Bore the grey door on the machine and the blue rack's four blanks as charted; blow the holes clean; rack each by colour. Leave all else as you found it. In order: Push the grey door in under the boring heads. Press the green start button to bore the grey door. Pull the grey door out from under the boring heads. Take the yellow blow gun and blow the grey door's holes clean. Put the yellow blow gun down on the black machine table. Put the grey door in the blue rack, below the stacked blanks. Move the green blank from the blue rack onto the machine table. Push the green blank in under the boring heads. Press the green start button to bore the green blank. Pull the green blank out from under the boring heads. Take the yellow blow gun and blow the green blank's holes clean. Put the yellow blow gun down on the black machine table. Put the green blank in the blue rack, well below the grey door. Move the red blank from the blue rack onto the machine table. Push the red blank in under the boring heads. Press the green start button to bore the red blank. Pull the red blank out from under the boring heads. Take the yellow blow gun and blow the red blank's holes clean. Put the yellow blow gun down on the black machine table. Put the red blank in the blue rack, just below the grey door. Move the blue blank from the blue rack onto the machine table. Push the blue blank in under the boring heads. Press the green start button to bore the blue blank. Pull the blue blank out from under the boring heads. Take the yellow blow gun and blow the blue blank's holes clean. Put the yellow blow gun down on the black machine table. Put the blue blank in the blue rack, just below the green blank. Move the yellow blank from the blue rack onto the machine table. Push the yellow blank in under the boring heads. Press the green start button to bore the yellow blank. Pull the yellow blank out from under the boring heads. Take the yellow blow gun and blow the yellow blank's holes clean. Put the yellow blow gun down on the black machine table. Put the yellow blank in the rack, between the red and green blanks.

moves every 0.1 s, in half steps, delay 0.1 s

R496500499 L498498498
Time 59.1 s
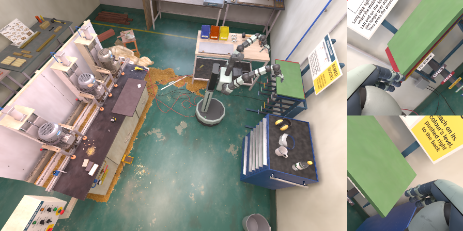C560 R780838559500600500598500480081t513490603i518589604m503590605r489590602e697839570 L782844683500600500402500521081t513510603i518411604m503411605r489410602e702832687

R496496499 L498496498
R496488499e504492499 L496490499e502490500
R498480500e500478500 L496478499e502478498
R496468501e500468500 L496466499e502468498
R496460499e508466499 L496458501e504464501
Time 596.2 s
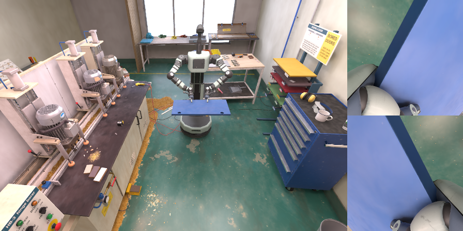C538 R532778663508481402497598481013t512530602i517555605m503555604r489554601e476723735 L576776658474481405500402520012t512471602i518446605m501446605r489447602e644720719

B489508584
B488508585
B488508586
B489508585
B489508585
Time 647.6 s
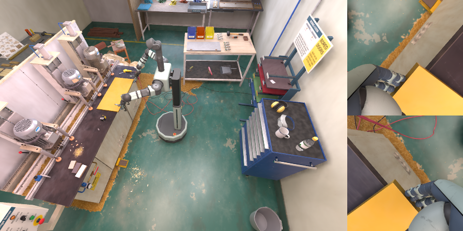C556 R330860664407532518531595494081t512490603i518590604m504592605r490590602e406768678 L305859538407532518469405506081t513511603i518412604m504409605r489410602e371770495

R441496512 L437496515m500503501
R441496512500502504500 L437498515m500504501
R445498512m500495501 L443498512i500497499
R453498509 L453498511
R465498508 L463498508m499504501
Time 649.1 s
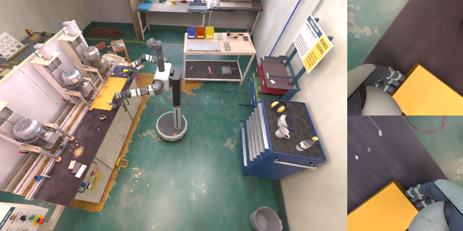C556 R307859670407532518531595494081t512490603i518589604m503591604r490590602e395775664 L281858544407533519468406506081t513511603i518410604m503408605r489410602e368780516

R494498501 L494500501t500496501i500510502m500507501r500504500
R498498500 L500498498t500493501i500513501m500510501r500508500
R510494497 L510494497t500490501i500515501m500512501r500510500
R523490493m500493502 L523490493501500506500t500490501i500514501m500513501r500510500
R541478490501498508500 L539478492501502508500t500489500i500507500m500513500r500510500
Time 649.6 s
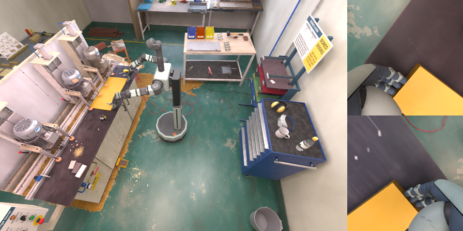C556 R307859670407532518531595494081t512490603i518589604m503590605r490590602e396774665 L281859543407533519468406506078t513505604i518418605m503413605r489416602e368778513

R555462488501494510500m500502500 L555462490503506510500t500496500i500504500m500505500r500505500
R565444483503492514500m500505499 L565442489506508515500t500497500i500502500m500505500r500505500
R566430481504490520500 L569430489506510519500m500501500
R566420479502488522500m500503499 L571424490506512519500t500487500i500507500m500504500
R566420479502488522500 L572422492506514519500t500499500i500501500m500502500
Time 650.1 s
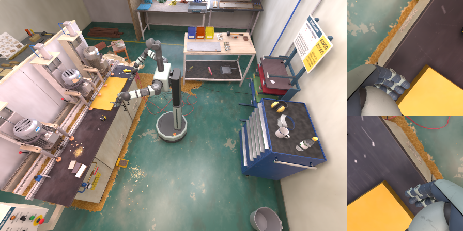C556 R321847666403520514520598497081t512490603i518589604m503588606r490590602e408764679 L295846541405521524480402504054t513495605i518429605m503427605r489428602e372766494

R562422479502488522500 L570424493506514519500t500501500m500501500e539460434
R558428480502488520500 L564430493506512519500t500503500i500497500
R546442483502490516500 L550444495504508516500
R533460488501494510500 L536462496503506510500
R517478494501496506500 L520480498503504506500
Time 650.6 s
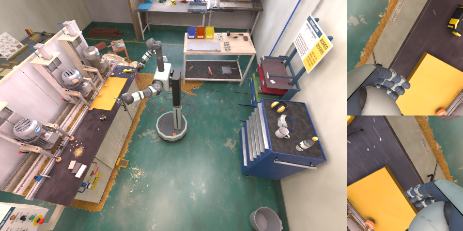C556 R337827660400502503502600500081t512490603i518589604m503589605r490590602e428758691 L313827539406503535497400501050t513492605i518430605m503429605r489429602e383756476

L506492499
hold
hold
hold
B500501500
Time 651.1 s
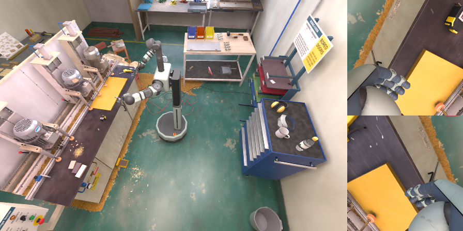C556 R338824659400500502500600500081t512490603i518589604m503590605r490590602e432759693 L315824539407500536500400500050t513492605i518430605m503429605r489429602e385756473

B500505500
B501510500
B501515499
B501520499
B501526499
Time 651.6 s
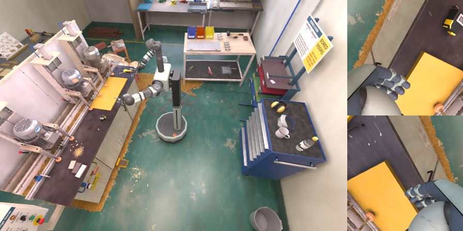C556 R338824656400499502499600500081t512490603i518589604m503590605r490590602e431759689 L314824536407500536500400500050t513492605i518430605m503429605r489429602e384756470

B502530499
B502534499
B502538499
B503542498
B503546498
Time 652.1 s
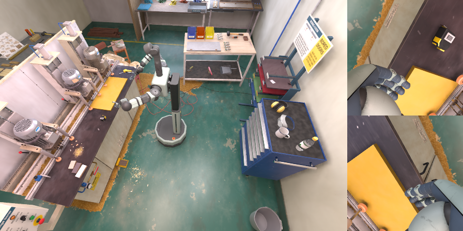C556 R335824640400500502500600500081t512490603i518589604m503590605r490590602e428759672 L310824520407500537500400500050t513492605i518430605m503429605r489429602e380756453

B503550498
B503553498
B503557498
B503559498
B504562498
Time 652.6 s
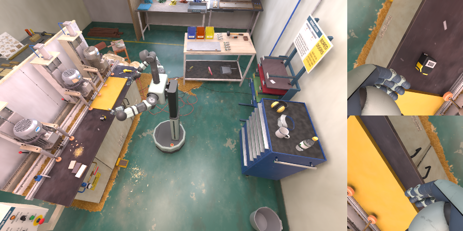C556 R329824613400500503500600500081t512490603i518589604m503590605r490590602e423759645 L304824493407500537500400500050t513492605i518430605m503429605r489429602e373756427

B504563498
B504567498
R502498498 B504568497
B504568497
B504570497
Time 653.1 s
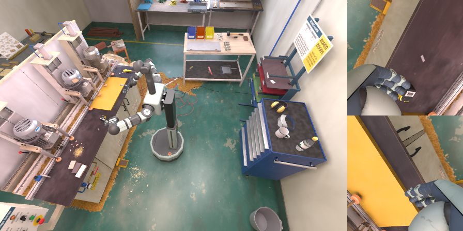C556 R323824583400500504500600500081t512490603i518589604m503590605r490590602e416759611 L297824464408500538500400500050t513492605i518430605m503429605r489429602e364756393

B504570498
B505571498
B505570497
B504571497
B504568498
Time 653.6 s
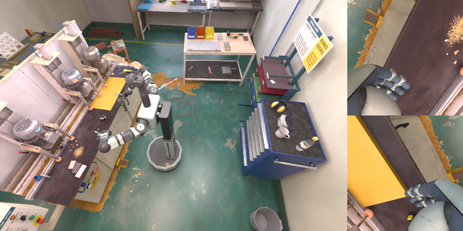C556 R314824543400499505499600500081t512490603i518589604m503590605r490590602e408759573 L287824424408500539500400500050t513492605i518430605m503429605r489429602e354756355

B504568498
B504567497
B504565497
B504562498
B503559498
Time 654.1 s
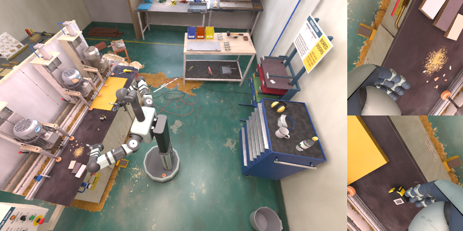C556 R306824508400500506500600500081t512490603i518589604m503590605r490590602e400759537 L277824389408500540500400500050t513492605i518430605m503429605r489429602e344756320

B503558498
B503553498
B503551498
B503546498
B503543499
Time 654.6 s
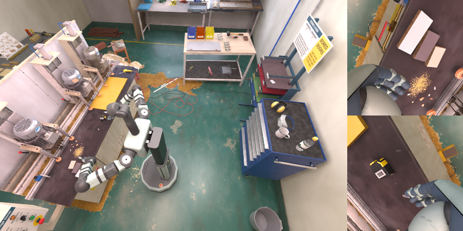C556 R299824479400500507500600500081t512490603i518589604m503590605r490590602e394759508 L270824360409500541500400499050t513492605i518430605m503429605r489429602e336756291

B503539499
B502535498
B502530499
B502525499
B501520499
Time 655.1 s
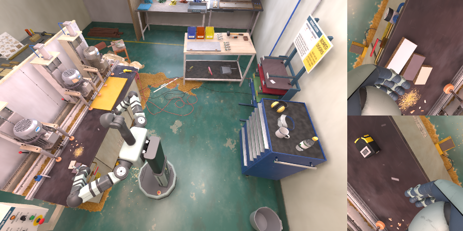C556 R294824459400500507500600501081t512490603i518589604m503590605r490590602e388758488 L263825340409500541499400499050t513492605i518430605m503429605r489429602e330756272

B500515499
B500510500
hold
hold
hold
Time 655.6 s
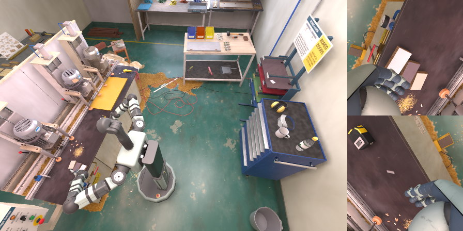C556 R293824453400499507499600500081t512490603i518589604m503590605r490590602e387759481 L263824334409500541500400500050t513492605i518430605m503429605r489429602e328756265

hold
hold
hold
hold
hold
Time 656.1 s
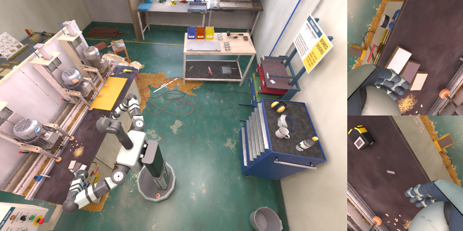C556 R293824453400500507500600500081t512490603i518589604m503590605r490590602e387759481 L262824335409500541500400500050t513492605i518430605m503429605r489429602e328756265

hold
hold
hold
L498498484500498500500t500498500i500503500m500503500r500504500
L494498464500494502500t500497500i500505500m500505500r500505500
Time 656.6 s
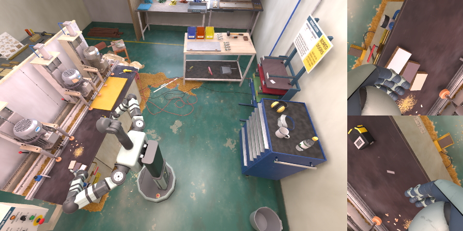C556 R293824453400500507500600500081t512490603i518589604m503590605r490590602e387759481 L262824334409500541500400500050t513492605i518430605m503429605r489429602e328756265

L488496439500490502500i500505500m500505500r500505500
L481496418500486502500t500496500i500505500m500505500r500505500
L478496402500484502500i500505500m500505500r500505500
L477496396500484504500t500496500i500505500m500505500r500505500
L474496392500482504500t500495500i500505500m500505500r500505500
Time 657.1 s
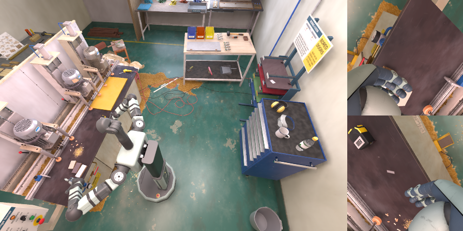C556 R293824453400500507500600500081t512490603i518589604m503590605r490590602e387759481 L257823314405498530502400500038t513487605i518438605m503437605r489437602e336758256

L475496394500482502500i500505500m500505500r500505500
L475494394500482504500t500495500i500505500m500505500r500505500
L475496396500482504500t500494500i500505500m500505500r500505500
L475496394500482504500t500494500i500505500m500505500r500505500
L475494396500482504500t499494500i500505500m500505500r500505500
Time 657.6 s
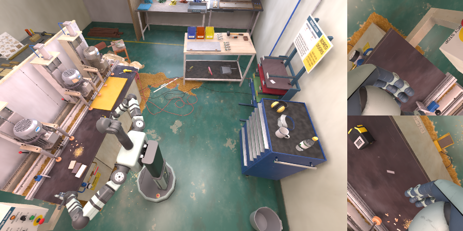C556 R293824453400500507500600500081t512490603i518589604m503590605r490590602e387759481 L249822284401495514505400500023t513480605i518445605m503445605r489445602e346762246

L475496396500482502500t499494500i500506500m500505500r500505500
L475496396500484502500t500493500i500506500m500505500r500505500
L476496402500484504500t500493500i500506500m500505500r500505500
L479496412500484504500t500493500i500506500m500505500r500505500
L485494435500488502500t500493500i500505500m500505500r500505500
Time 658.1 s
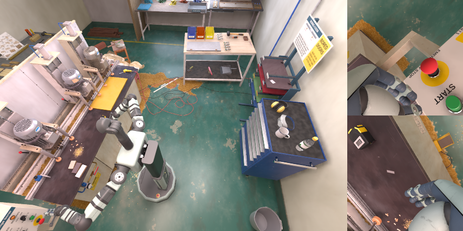C556 R293824453400500507500600500081t512490603i518589604m503590605r490590602e387759481 L241821255400492498508400500005t513471605i518454606m503452605r489453602e350764243

L492494459500492502500t500493499i500504499m500505499r500505500
L498496480t501487495i499509497m500504498r500503500
Lt503477490i499513494m501507497
Lt502482493i499510496m500505498
Lt502490497i499506498m500502500
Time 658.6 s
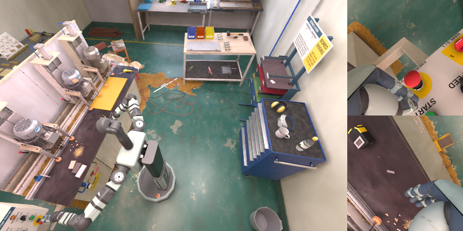C556 R293824453400500507500600500081t512490603i518589604m503590605r490590602e387759481 L239821247401491494509400500000t512462604i518459605m504458604r489458602e349765244

Lt501499499i499502499m499500500
Lt501500499i500501499
Lt501499499
L502496504t501496499i500501500m501501500
hold
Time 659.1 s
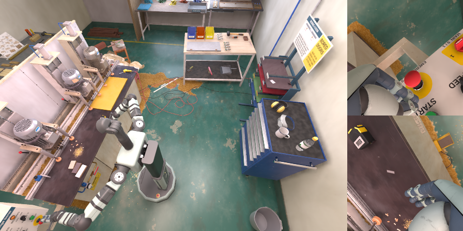C556 R293824453400500507500600500081t512490603i518589604m503590605r490590602e387759481 L239821247401491494509400500000t511465604i518459605m503458605r489458602e349765244

hold
hold
L494498503
L486496503
L474494505
L462494506
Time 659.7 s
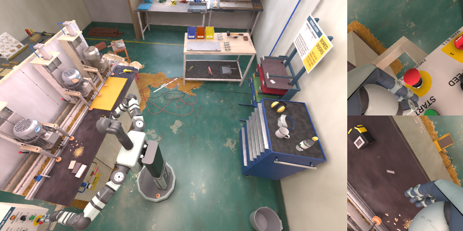C556 R293824453400500507500600500081t512490603i518589604m503590605r490590602e387759481 L237820248401491494509400500000t511465604i518458606m504458605r489458602e347764245

L455494509
L453492511
L455492511
L461494510
L473496507
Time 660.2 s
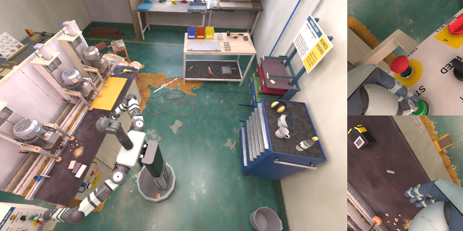C556 R293824453400500507500600500081t512490603i518589604m503590605r490590602e387759481 L225819250401491494509400500000t511465604i518458606m504458605r489458602e336764254

L479494508500498500500i500502499
Lt500496498
L483490506500500502500t502481491i499510495m500502499
Lt505467480i498518490m500507497
L485492506t508459471i497522486m501510495
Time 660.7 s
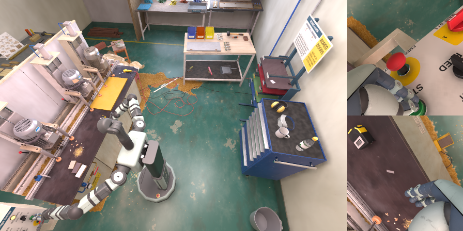C556 R293824453400499507499600500081t512490603i518589604m503590605r490590602e387759481 L222820250401492493508400501000t512465604i518460605m504461603r489458602e332765258

Lt508463473i496519488m501509496
L495494507t506475487i499506497m501500501r499492502
L504494504t502513503i501476505m499476506r499472504
L524496499t502544502i501452502m498454504r500461502
L546498495t501548501i501454499m498452503r500464498
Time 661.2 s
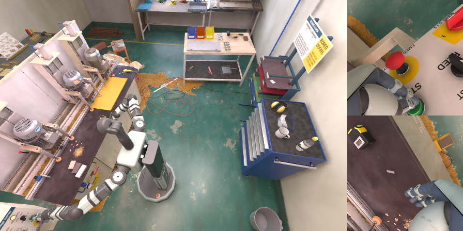C556 R293824453400499507499600500081t512490603i518589604m503590605r490590602e387759481 L222819250401492493508400500000t511460603i517461604m503460602r489453604e333764257

R508498499502498498500 L560498494496504498500t501538497i500469496m501463498r502479496
R516500498504492496500 L568500501493510495500m502486498r501489497
R528504497507484489500 L570504517489522489500m502497499
R536508498512478483500 L566510535482534484500
R540510500516472478500 L564514550476542480500
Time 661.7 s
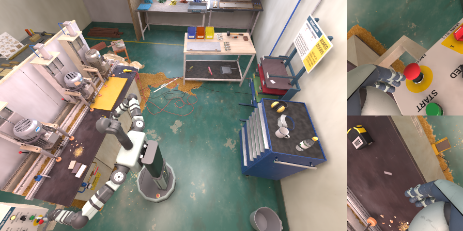C556 R295825453400504501504600503081t512490603i518589604m503590605r490590602e390758482 L237820251400496502504400505081t513509603i518411604m503409605r489411603e347762246

R542514500516466476500 L560518558474548479500
R544514497517464474500 L559518560472550479500
R546512497517466474500 L558516558472550479500
R546512495517468474500 L558514556471550477500
R546512495517468474500 L556514556473548477500
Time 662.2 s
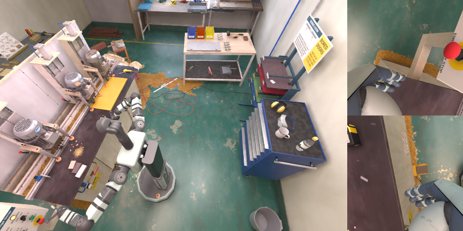C556 R307829451408528474522595523081t512490603i518589604m503590605r490590602e397756483 L254826267412520542493405531081t513510603i518411604m504410605r489410603e355762241

R544512495517466474500 L557514560471550477500
R542514496517466474500 L556516558471548477500
R544514495517464474500 L557514562471550477500e467464528
R542512496517466474500 L555516561473548477500
R544512493517466474500 L555516561473548477500
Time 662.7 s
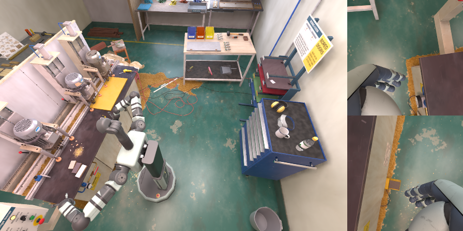C556 R319834449430554454533582547081t512490603i518589604m503590605r490590602e396751482 L270832284446551566495419559081t513510603i518411604m504410605r489410603e351754245

R544514493517466474500 L555514563471550477500
R544514493517466474500 L555516565472550479500
R543514491517466474500 L553516565472550479500
R539514492516468476500 L553516561474546479500
R537512492516470478500 L548514557476542480500
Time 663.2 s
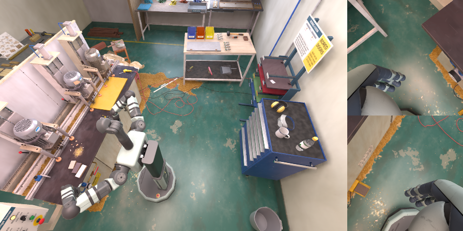C556 R330838447459574447533566568081t512490603i518589604m503590605r490590602e387743477 L285837300486574565510436576081t513510603i518411604m504410605r489410603e337742260

R529510493512478483500 L539510546482534484500
R519506494507486489500 L525506530489522489500
R512502497503492494500 L513504513493510495500
Re494506501 L506500503
hold
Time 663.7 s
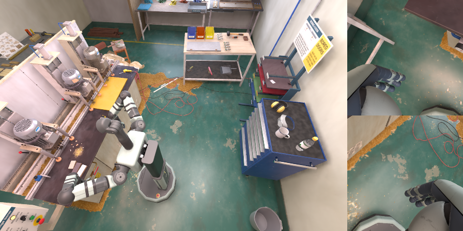C556 R338841445483585449526553580081t512490603i518589604m503590605r490590602e380739472 L295841311516585551526447581081t513510603i518411604m504410605r489410603e329738276

hold
hold
hold
L500500498
L500500496
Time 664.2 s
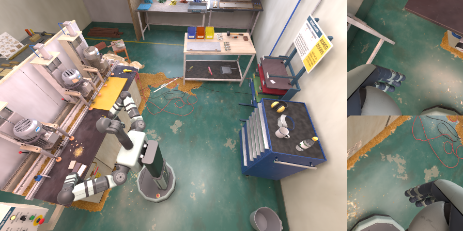C556 R339841445484585449526553581081t512490603i518589604m503590605r490590602e380740473 L295841312516585550526447581081t513510603i518411604m504410605r489410603e328738276

hold
hold
hold
R500500500
B501497500
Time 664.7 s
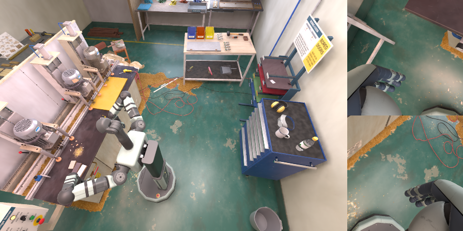C556 R339841445484585449526553581081t512490603i518589604m503590605r490590602e380740473 L295841311516585550526447581081t513510603i518411604m504410605r489410603e328738276

B502492501
B503487501
B503483501
B504478501
B505474502
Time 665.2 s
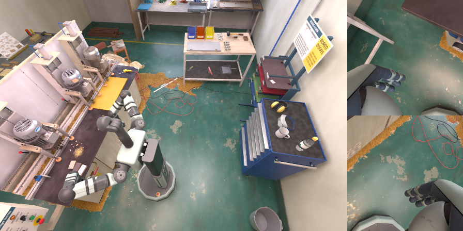C556 R338841450484585450526553581081t512490603i518589604m503590605r490590602e379740477 L295841315516585550526447581081t513510603i518411604m504410605r489410603e329738281

B507470502
B507465502
R496500496 B507461502
B508458504
B510455504
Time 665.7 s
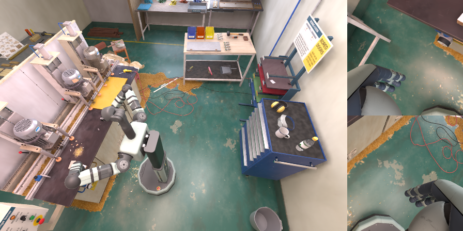C556 R338841466484585449526553581081t512490603i518589604m503590605r490590602e378740495 L296840331516585550525447581081t513510603i518411604m504410605r489410603e329738298

B511452504
B511449504
B512445504
B512443503
B513441503
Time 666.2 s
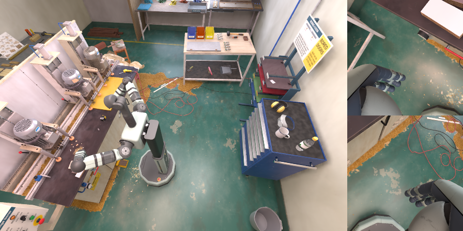C556 R336841494485585449524553581081t512490603i518589604m503590605r490590602e376740522 L296841358515585551524447581081t513510603i518411604m504410605r489410603e330738324

B514437504
B514436505
B514436505
B514433505
B515432505
